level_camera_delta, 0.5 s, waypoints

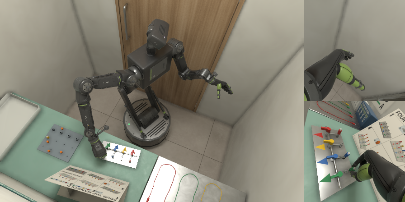R -274 1480 445, 0 100 0, 51 0 -86, 1, tips 13 34 124, 16 57 126, 7 44 68, -10 41 60, -21 40 54. L 577 1359 852, 34 49 -80, -90 -9 -43, 96, tips 15 12 123, 21 -106 124, 4 -106 125, -13 -107 122, -28 -104 102. Base. Camera 1542, 3 86 50, 100 -3 0

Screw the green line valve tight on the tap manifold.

R498501501500613500499t505518494i503482493m500501495r500501496l500501498 L499500500 B500500500
